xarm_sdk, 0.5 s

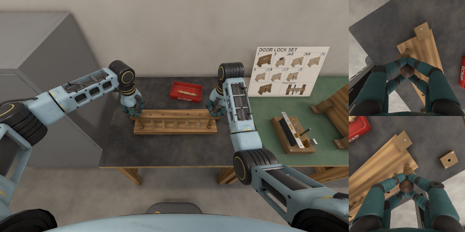R 534 -191 186, 0 1 -100, -58 -81 -1, 3, tips 19 -10 130, 19 10 130, -19 7 130, -19 -5 130. L 532 179 186, 0 0 -100, 90 -43 0, 0, tips 19 8 130, 19 -7 130, -19 -9 129, -19 10 130. Base. Head 0 55. Camera 127 0 733, 57 0 -82, 0 -100 0
right.set_servo_cartesian([533.8, -191.1, 186.2, -179.7, 0.2, -35.7])
right.set_gripper_position(26)
right.move_thumb(19.2, -10.0, 130.5)
right.move_index(18.6, 9.5, 130.4)
right.move_middle(-18.6, 7.1, 129.7)
right.move_ring(-18.6, -5.3, 130.3)
left.set_servo_cartesian([532.3, 179.4, 186.2, -179.8, -0.1, 64.5])
left.set_gripper_position(0)
left.move_thumb(19.3, 7.6, 129.6)
left.move_index(18.6, -6.8, 130.4)
left.move_middle(-18.6, -8.7, 129.4)
left.move_ring(-18.6, 9.8, 129.6)
base.move(0.0, 0.0, 0.0)
head.move(-0.1, 55.1)

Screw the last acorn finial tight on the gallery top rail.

right.set_servo_cartesian([534.0, -190.6, 186.6, -179.8, 0.2, -27.6])
right.set_gripper_position(82)
right.move_thumb(19.4, -14.5, 130.3)
right.move_index(18.6, 14.2, 130.5)
right.move_middle(-18.6, 11.8, 129.9)
right.move_ring(-18.6, -9.7, 130.3)
left.set_servo_cartesian([532.6, 179.6, 185.6, -180.0, -0.2, 72.5])
left.set_gripper_position(116)
left.move_thumb(18.1, 16.3, 130.9)
left.move_index(18.6, -16.8, 130.5)
left.move_middle(-18.6, -16.3, 130.4)
left.move_ring(-18.6, 16.3, 130.7)
base.move(0.0, -0.1, 0.0)
head.move(0.0, 54.9)
